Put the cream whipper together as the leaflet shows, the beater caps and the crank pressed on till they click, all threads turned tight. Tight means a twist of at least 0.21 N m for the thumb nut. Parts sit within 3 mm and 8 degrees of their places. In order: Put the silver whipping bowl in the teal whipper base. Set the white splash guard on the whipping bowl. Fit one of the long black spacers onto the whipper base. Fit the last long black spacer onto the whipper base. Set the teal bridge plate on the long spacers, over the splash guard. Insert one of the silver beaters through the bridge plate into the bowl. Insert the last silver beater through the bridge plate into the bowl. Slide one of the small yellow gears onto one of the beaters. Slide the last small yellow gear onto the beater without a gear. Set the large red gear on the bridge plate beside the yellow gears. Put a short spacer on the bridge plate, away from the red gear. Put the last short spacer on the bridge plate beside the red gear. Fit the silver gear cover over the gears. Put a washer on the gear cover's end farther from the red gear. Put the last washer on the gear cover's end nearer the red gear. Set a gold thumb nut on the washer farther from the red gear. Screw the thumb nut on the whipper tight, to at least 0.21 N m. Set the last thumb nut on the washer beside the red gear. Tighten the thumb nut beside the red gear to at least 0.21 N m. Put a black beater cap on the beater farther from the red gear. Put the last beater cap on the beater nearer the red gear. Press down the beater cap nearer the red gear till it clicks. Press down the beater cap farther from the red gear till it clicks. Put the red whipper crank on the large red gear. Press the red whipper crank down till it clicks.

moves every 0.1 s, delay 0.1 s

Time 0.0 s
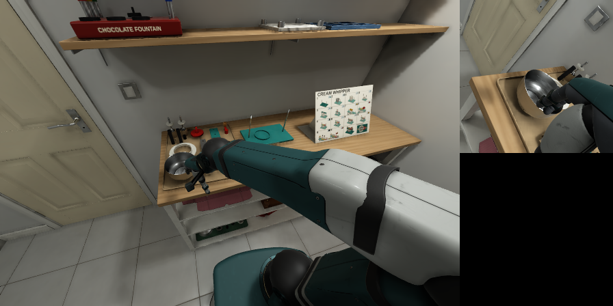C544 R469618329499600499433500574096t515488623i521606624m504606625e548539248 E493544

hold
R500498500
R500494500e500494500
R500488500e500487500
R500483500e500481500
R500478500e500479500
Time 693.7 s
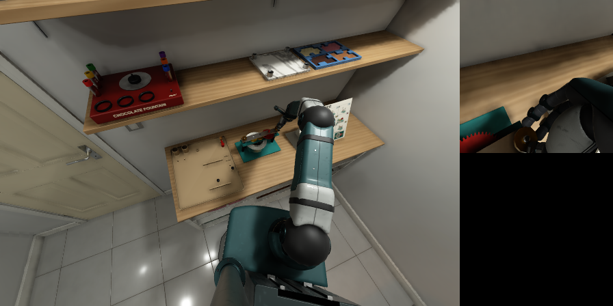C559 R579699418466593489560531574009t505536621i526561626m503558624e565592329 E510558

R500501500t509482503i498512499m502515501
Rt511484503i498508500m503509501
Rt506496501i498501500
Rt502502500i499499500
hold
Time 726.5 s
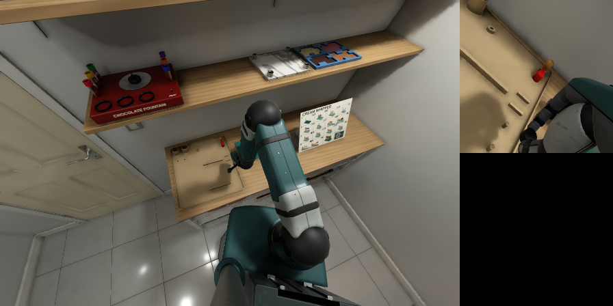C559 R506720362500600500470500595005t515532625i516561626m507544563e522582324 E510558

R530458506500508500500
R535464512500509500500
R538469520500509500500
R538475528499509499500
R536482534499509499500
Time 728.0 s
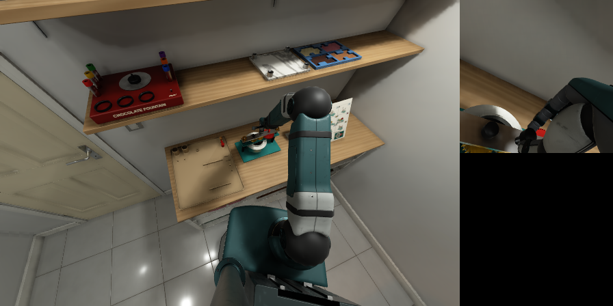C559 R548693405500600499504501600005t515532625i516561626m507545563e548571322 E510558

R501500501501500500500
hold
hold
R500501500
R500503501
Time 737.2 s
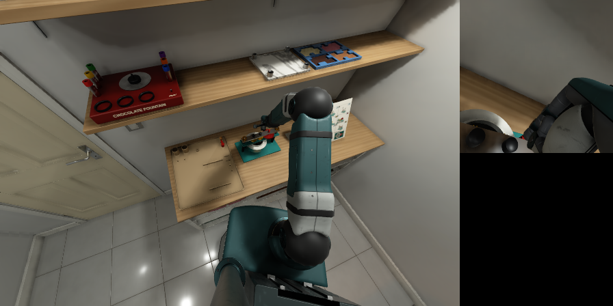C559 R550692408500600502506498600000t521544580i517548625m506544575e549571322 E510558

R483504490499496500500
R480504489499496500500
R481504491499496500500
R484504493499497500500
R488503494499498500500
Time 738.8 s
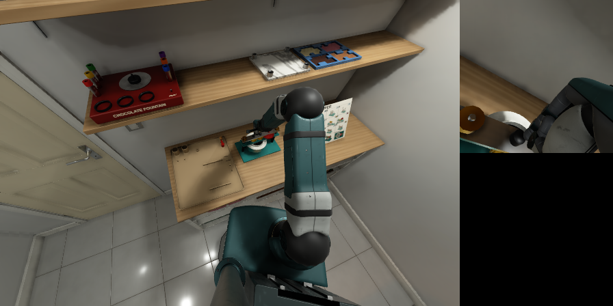C559 R538696402500600500498500600000t521544580i517548625m506544575e544571322 E510558

R500504500
R500505500
R500507499
R500509499
R500511498
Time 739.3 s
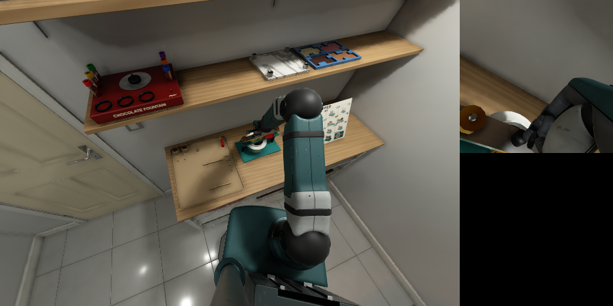C559 R538697403500600501498499600000t521544580i517547624m506544575e544572324 E510558

R501513498
R501514497
R500516497
R500518496i499504501
R500501501500500500500i499505502
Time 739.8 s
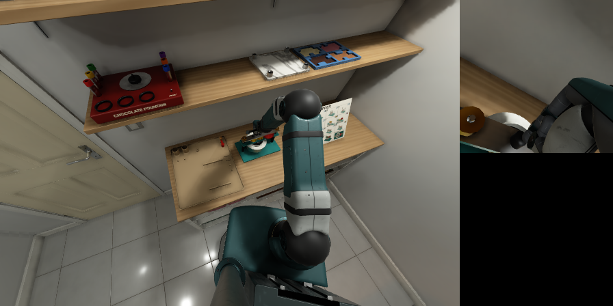C559 R538698404500600502498498600000t521544580i518543623m506544575e544573325 E510558

Ri499508503
hold
Ri500501500
hold
Ri500499500
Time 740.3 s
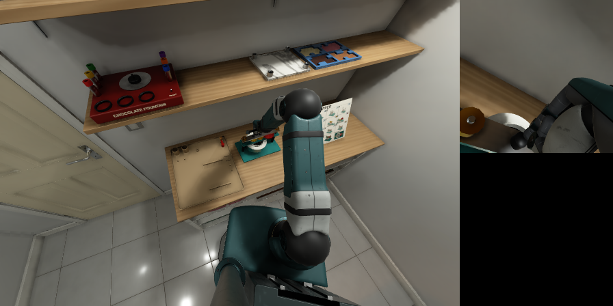C559 R538697404500600502498498600000t521544580i517549625m506544575e544573324 E510558

Ri499503501
R500499500i499502501
R500489500i499500500
R500480500i500498499
R500484500
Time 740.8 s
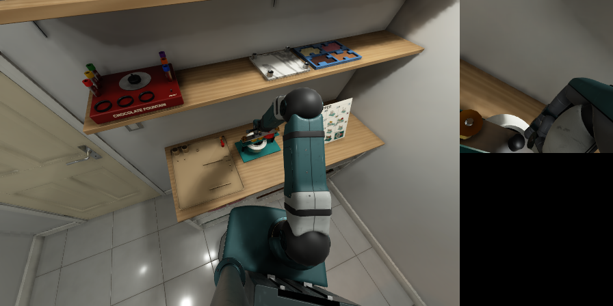C559 R538695404500600502498498600000t521544580i517550625m506544575e544572323 E510558

R500493500
Ri500499500
Ri500498500
Ri500499500
Ri500501500
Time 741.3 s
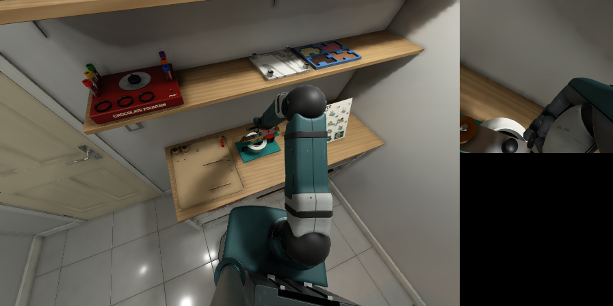C559 R538692404500600502498498600000t521544580i517547624m506544575e544569321 E510558

Rt500500502i499504501
Rt499498517i498518504m500501511
Rt497481538i500537504m499509531
Rt495458541i504550501m499537547
Rt495448525i506538498m501559538
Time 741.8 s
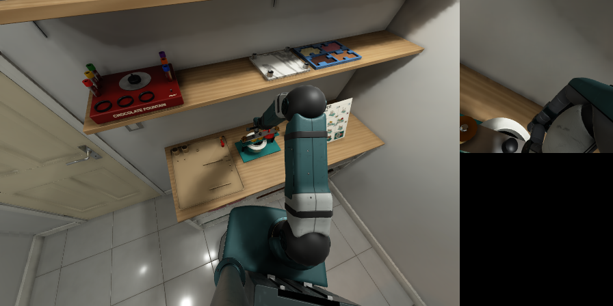C559 R538692404500600502498498600007t519536608i516570629m505547597e544569321 E510558

Rt497462507i504523496m500545519
Rt499481499i504513497m501528502
Rt500492498i503508498m501512499
hold
hold
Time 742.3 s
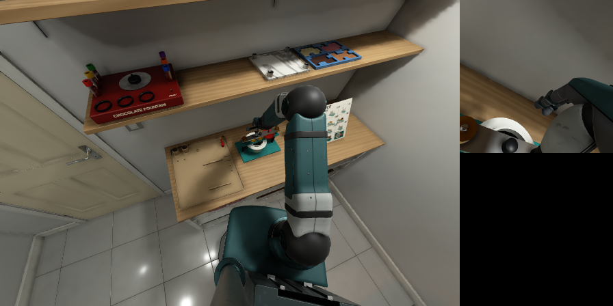C559 R538692404500600502498498600096t515489623i523604625m506604625e544569321 E510558

hold
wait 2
R488497504500498500500t500508502i500494501m500495500
R473496508499495500500t500517502i500485501m500488500
R460503511499493500500t500516501i500486501m500488500
R451512513500491500500t500512500i500489500m500488500
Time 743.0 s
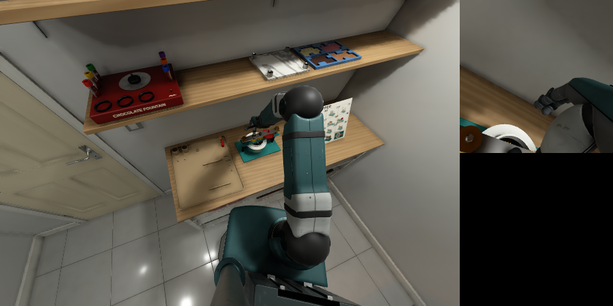C559 R533691406500600501495499600090t515495625i524598626m506601625e541570321 E510558

R447516515500491500500t500509500i500489500m500488500
R447516515500491500500t500512500i500489500m500488500
R447516514500492500500t500512500i500489500m500488500
R446517514500492500500t500510500i500490500m500488500
R447519514500492500500t500502500i500495500m500495500
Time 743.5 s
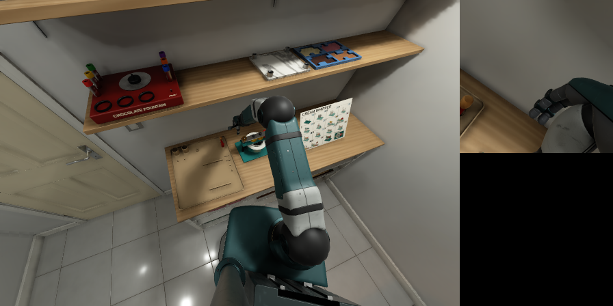C559 R506698413500600500479500598051t515514625i524579626m506581625e529582326 E510558

R450521514500493500500t500502500i500496500m500495500
R461526511500495501500t500499500m500499500
R472531507501497501500t500504499i500496499m500497499
R484531504501498500500t500503500i500499500m500498500
R492527501t500504499i500498499
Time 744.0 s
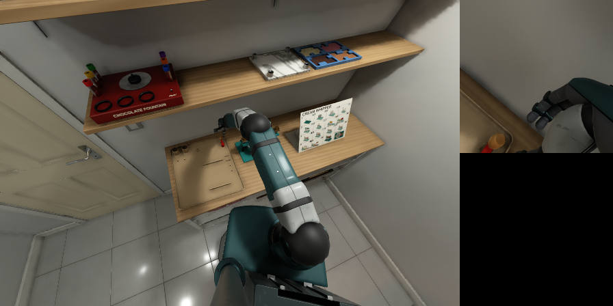C559 R484711419500600499468501595039t515519625i524572626m506574625e519602330 E510558

R497516500t500499500i500501500m500501500
Rt499500500m500501500
R500500500m500501500
R500500500500500500500m500499500
hold
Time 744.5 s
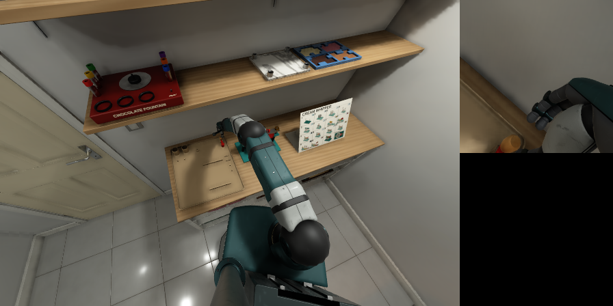C559 R482718420500600500467501594037t515521624i524572625m506573625e517609330 E510558

hold
Rt501500500
hold
R500505500
R500514500
R500520500
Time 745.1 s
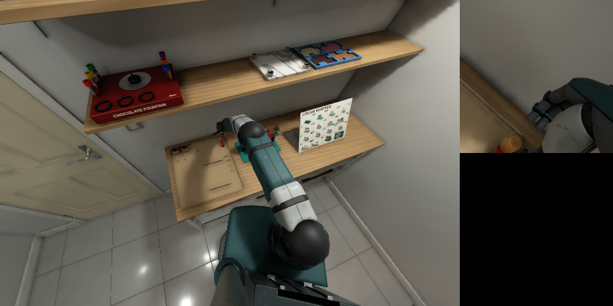C559 R482719420500600499467501594036t515521624i524572625m506572625e517610330 E510558

R500522500
R500519500501500500500
R500515499
R500510500
hold
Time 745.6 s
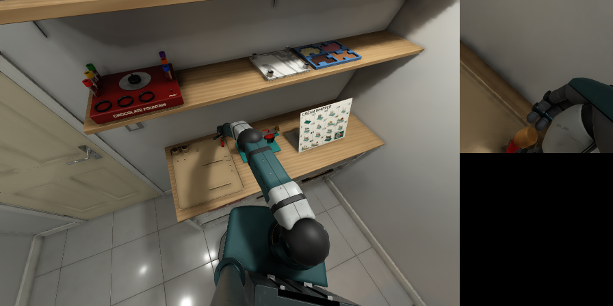C559 R482729420500600500467500594036t515521624i524572625m506572625e517620330 E510558

hold
hold
Rt500505500i500496500m500495500
hold
Rt500505500i500496500m500495500
Rt500504500i500496500m500495500
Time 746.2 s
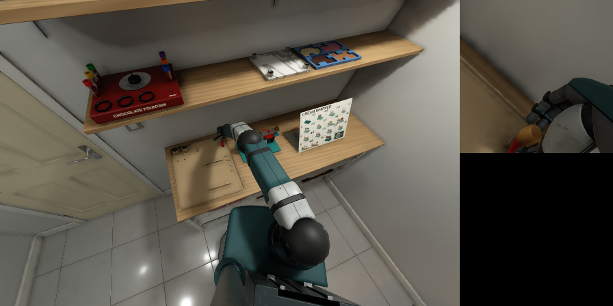C559 R482730420500600500467500594030t516524624i524569625m506569625e517621330 E510558

Rt500504500i500496500m500495500
Rt500504500i500496500m500495500
Rt499504500i500496500m500495500
Rt499504500i500496500m500495500
Rt500499500i500498500m500495500
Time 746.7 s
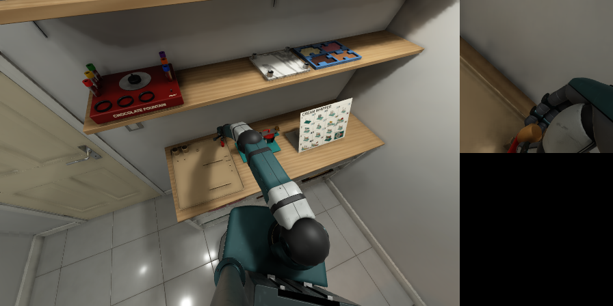C559 R482730420500600500467500594018t516530624i524564625m506562625e517621330 E510558

Rt501511497i499496499m500496498
Rt502523492i498491497m499492495
Rt503532487i498487495m499488493
Rt503529487i498486494
Rt503529488i498484494m499486494
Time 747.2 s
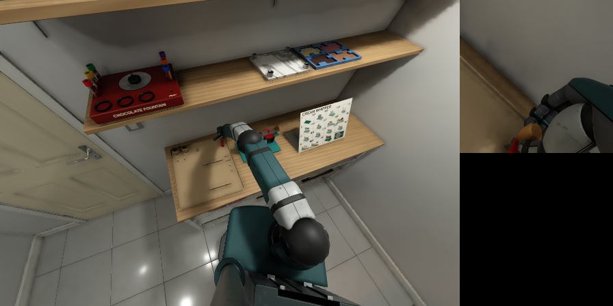C559 R482731420500600500467500594013t515533624i524562625m506559625e517621330 E510558

Rt503528488
hold
hold
hold
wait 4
R500488501
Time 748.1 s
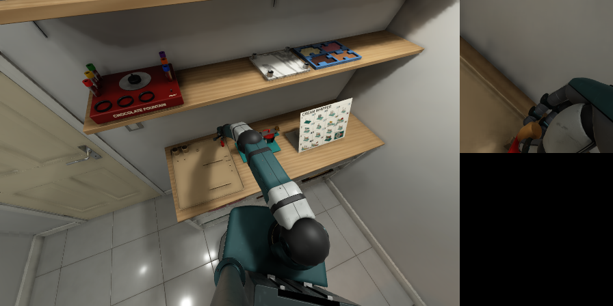C559 R482731420500600500467500594011t515534624i525562625m504557624e517621330 E510558

R501474501
R505461500500501500500
R511455500500502500500i496483493m501489494
R520452501500503500500
R529454501499504500500
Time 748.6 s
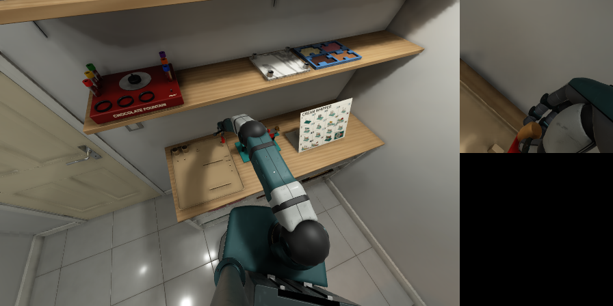C559 R484716420500600501468499595011t516534624i525562625m505557624e518606330 E510558

R538461502499506500500
R545467502499507500500
R551475502499508500500
R554481503500508500500
R554484503500508500500
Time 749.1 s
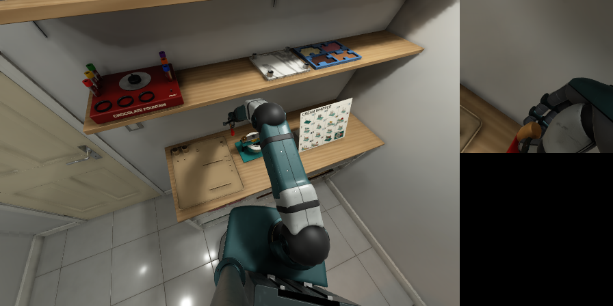C559 R504696421500600500479500598011t516534624i525562625m506557624e528587328 E510558

R555485503499509500500
R555485502499509500500
R556485502500508500500
R556485502500508499500
R555486501500509500500
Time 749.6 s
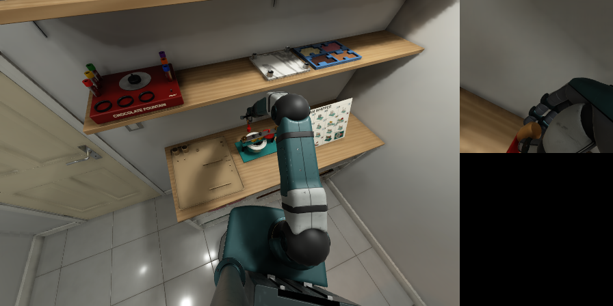C559 R533688422500600500495500600011t516534624i525562625m506557624e542579326 E510558

R552487501500509500500
R548488501499507500500
R543490501500506499500
R536495501500506500500
R525504501500504500500t501527488i496482493m500490495
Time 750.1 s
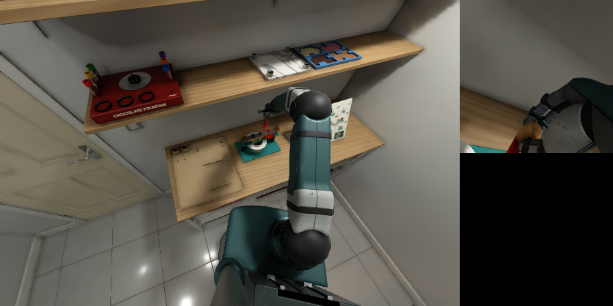C559 R558682423500600500510500600011t516534624i525562625m506557624e553575324 E510558

R515511500500502500500
R507509500
hold
hold
hold
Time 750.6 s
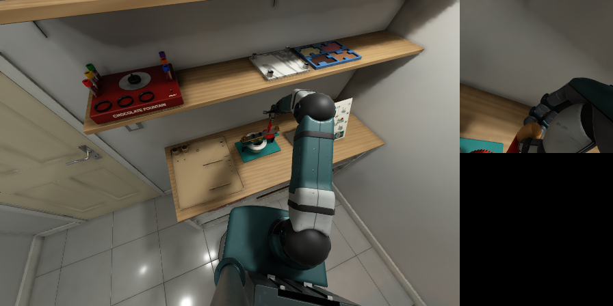C559 R566684423500600500514500599011t516534624i525562625m506557625e556578325 E510558

hold
R501502499500500500500
R501504498
R501505498501500500500
R501505498
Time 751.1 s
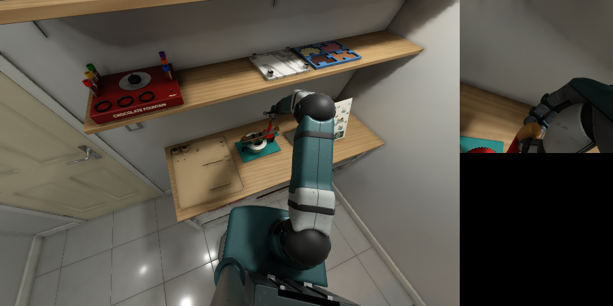C559 R566686423500600500514500599011t516534624i525562625m506557625e556578325 E510558

R501505498501501500500
R501505499501501500500
R501505500501500500500
R500504500501500500500
R500502499501500500500
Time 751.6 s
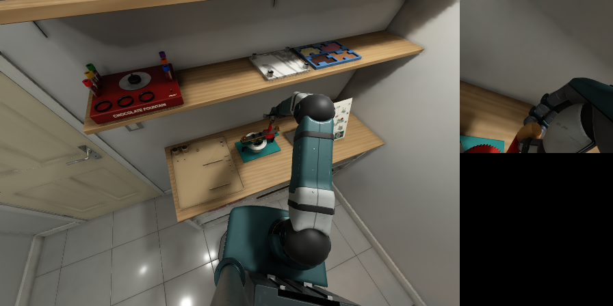C559 R566688422500600502515498599011t516534624i525562625m506557625e556579326 E510558

R500501499
hold
hold
R500501500
R500502500
R500504500
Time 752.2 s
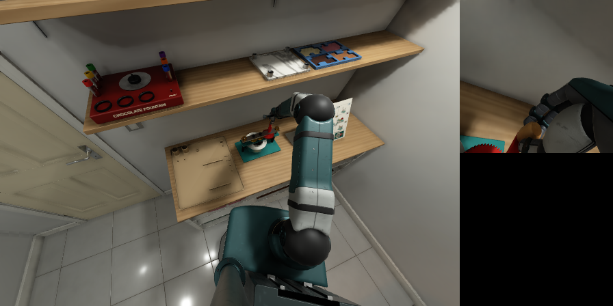C559 R566689422500600503515497599011t516534624i525562625m506557625e556579326 E510558

R500504500
R500504500
R500504500
R501504500
hold
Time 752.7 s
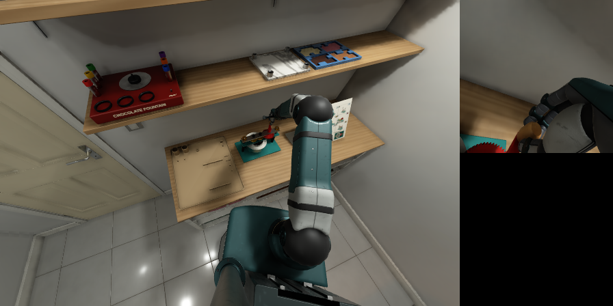C559 R566691422500600503515497599011t516534624i525562625m506557625e557581327 E510558

hold
Rt501527489i496481492
hold
Rt500514496i498490497m500495498
Rt500501500i501500500m500499500
Rt500498500i500502500m500502500
Rt500496500i500504500m500504500
Rt499490500i500509500m500513500
Rt499490500i499510500m500515500
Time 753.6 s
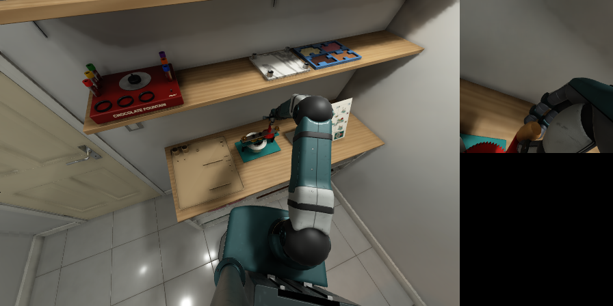C559 R567692422500600503515497599017t516531624i525565625m506559625e557581327 E510558

Rt499493500i499504500m500509500
Rt500498500
R500494500
R500486500
R500479500
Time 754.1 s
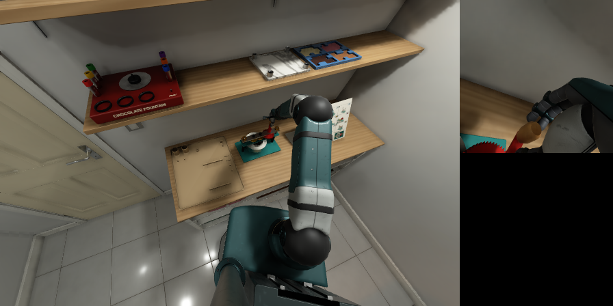C559 R567691422500600503515497599035t515522624i524572625m506572625e557580327 E510558

R500476499
R500481500
R500491500
hold
hold
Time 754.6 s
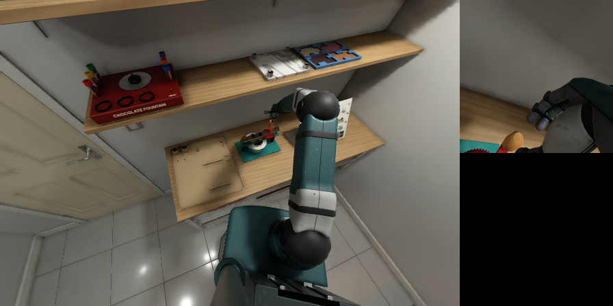C559 R567682422500600503515497599035t515522624i524572625m506572625e556575324 E510558

Rt504502501i500504500m501500501
Rt528515498i501518500m501511503
Rt548536485i503547491m500542501
Rt547554468i502557480m499562490
Rt521562456i501546477m498559480
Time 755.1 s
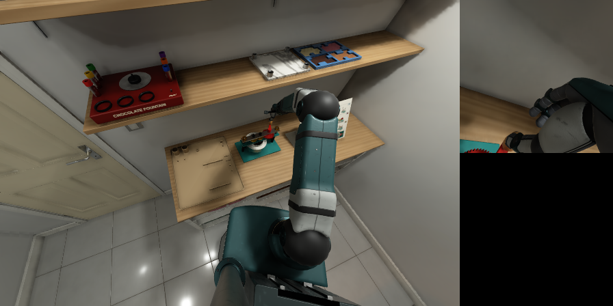C559 R566682422500600503515497599039t543535623i525592625m507587629e556575324 E510558

Rt495550463i500528479m498540477
Rt486529478m499520485
Rt489510493i499502498m499507494
Rt496494505i493478518m499479514
Rt494478513i491445529m499430519
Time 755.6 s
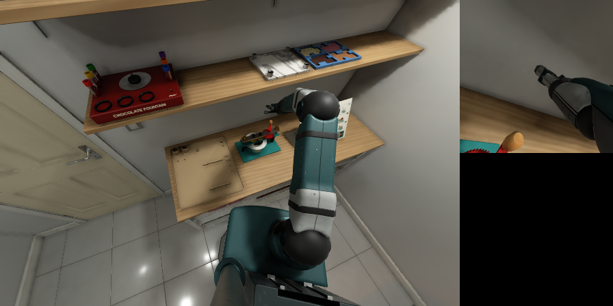C559 R566682422500600503515497599029t559602575i526642599m505651605e556575324 E510558

Rt484464512i492419523m501401486
Rt471456502i498427507m502420458
Rt472464494i500457497m502462456
Rt481477494i501484497m501492478
Rt492490497i500496499m501498493
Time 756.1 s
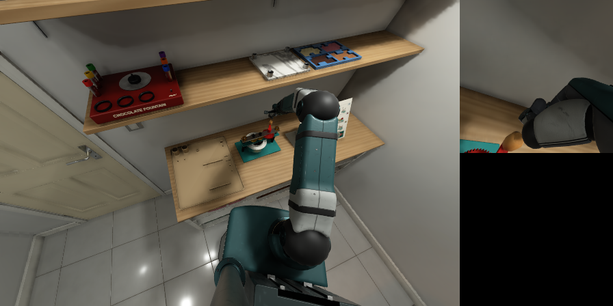C559 R566682422500600503515497599000t532557585i517552626m506545584e556575324 E510558

Rt496496498
R494500500500499500500m500500496
R484500499498497500500t498498499
R480506499498496500500t499499499
R486516499498498500500t499499499
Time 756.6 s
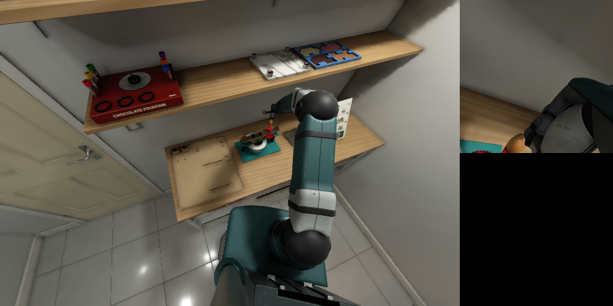C559 R563682422500600502513498599000t523545582i517549625m506543575e555574324 E510558

R493522500499499500500t499500499
R498521500
R499515499
R499507500500500500500
R500502500
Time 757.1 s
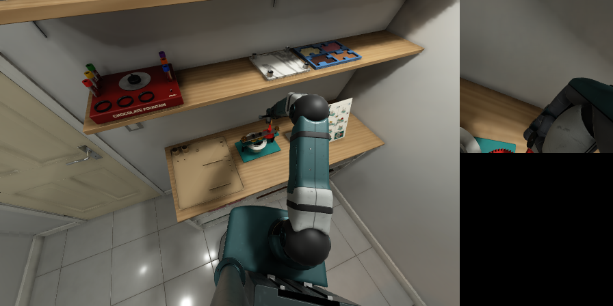C559 R559691422500600500510500599000t521544580i517548625m506544575e553580327 E510558

hold
hold
R505499501500501500500
R510499503500502500500
R512500503500502500500
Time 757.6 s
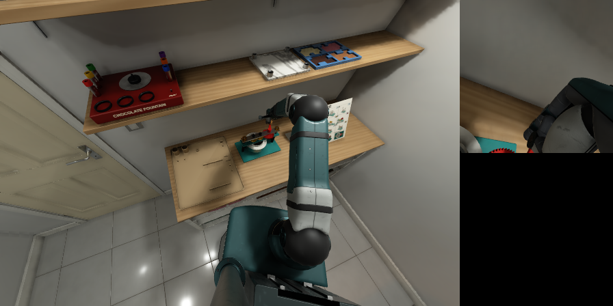C559 R560691422500600500511500599000t521544580i517548625m506544575e554580327 E510558

R513500502500502500500
R513499499500502500500
R513499498500502500500
R513500496500502500500
R513500495500502500500
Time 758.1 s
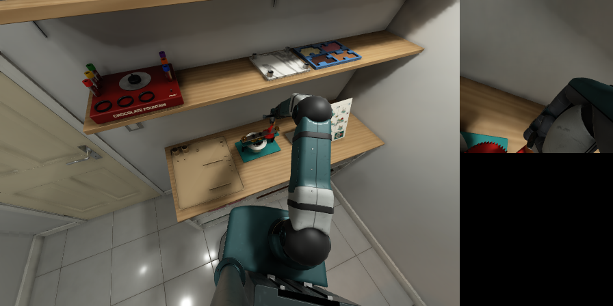C559 R567691422500600500514500599000t521544580i517548625m506544575e557581327 E510558

R511500494500502500500
R508500494
R505500496500501500500
R502500499
hold
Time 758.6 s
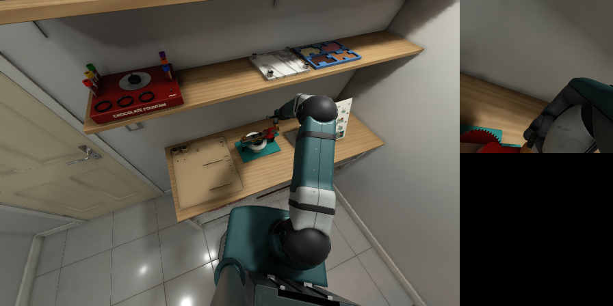C559 R572691420500600500517500598000t521544580i517548625m506544575e559580326 E510558

hold
R498495501
R496489503500499500500
R496483503
R498481501
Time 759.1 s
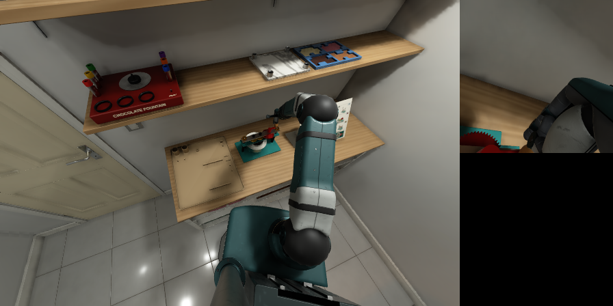C559 R571689420500600500517500599000t521544580i517548625m506544575e558579326 E510558

R500487500
R501495500
hold
hold
R494496490500499500500
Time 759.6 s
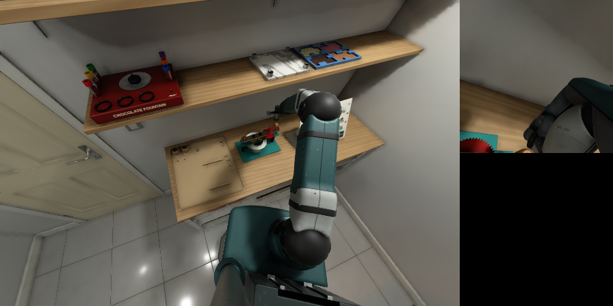C559 R571684421500600500517500599000t521544580i517548625m506544575e558576324 E510558

R488494481
R486501478500498500500
R488512482
R493518490500499500500
R497519497
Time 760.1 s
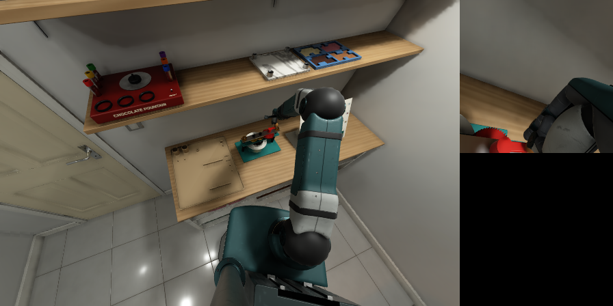C559 R566684413500600500514500599000t521544580i517548625m506544575e556571322 E510558

R499511500
R500503500
hold
hold
hold
R500503500
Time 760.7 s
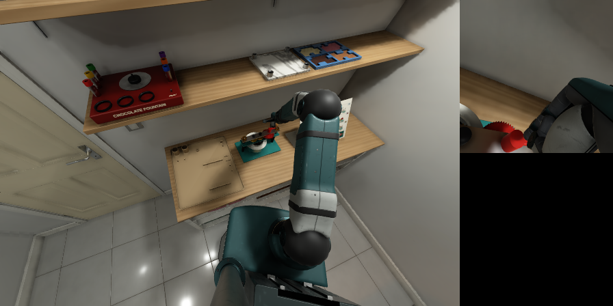C559 R565690412500600500514500599000t521544580i517548625m506544575e556573323 E510558

R500505500
R500505500
R500505500
R500506500
R500506500
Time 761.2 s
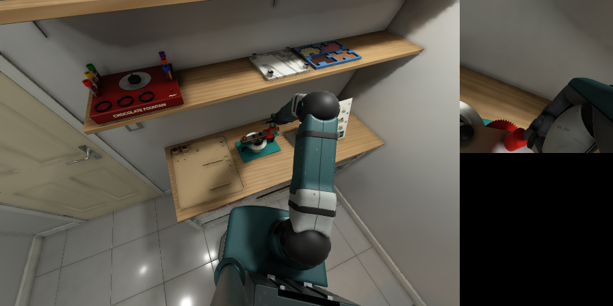C559 R565692412500600500514500599000t521544580i517548625m506544575e556574324 E510558

R500506500
R500506500
R500508499
R500510498
R500512498
